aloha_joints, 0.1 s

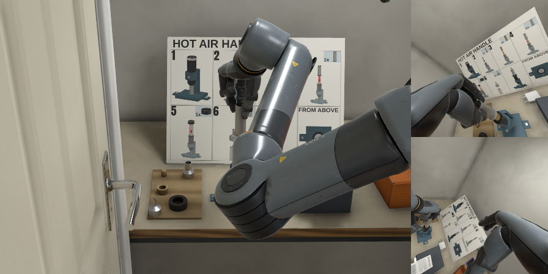R joints 91 59 -53 107 -105 95 -115, 504 -38 475, 0 0 -100, 100 0 0, 96, tips 17 -13 122, 29 106 123, 6 107 125, -18 107 121. L joints 31 47 -35 114 32 -75 41, 604 163 230, 3 1 -100, -98 19 -3, 15, tips 17 -31 124, 25 -63 125, 6 -62 125, -14 -43 56. Torso joints 765. Camera -388 891 909, 72 -46 -52, -55 -84 -1
[0.535, 0.825, -0.620, 1.994, 0.566, -1.303, 0.721, 0.15, 0.017, -0.031, 0.124, 0.025, -0.063, 0.125, 0.006, -0.062, 0.125, -0.014, -0.043, 0.056, 1.595, 1.028, -0.931, 1.862, -1.838, 1.661, -2.010, 1.00, 0.017, -0.013, 0.122, 0.029, 0.106, 0.123, 0.006, 0.107, 0.125, -0.018, 0.107, 0.121, 0.765]

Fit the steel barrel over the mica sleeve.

[0.527, 0.822, -0.625, 1.987, 0.556, -1.291, 0.721, 0.01, 0.018, -0.045, 0.120, 0.024, -0.056, 0.123, 0.006, -0.055, 0.122, -0.013, -0.043, 0.056, 1.595, 1.028, -0.931, 1.862, -1.838, 1.662, -2.010, 1.00, 0.017, -0.013, 0.122, 0.029, 0.106, 0.124, 0.006, 0.107, 0.125, -0.018, 0.107, 0.121, 0.765]
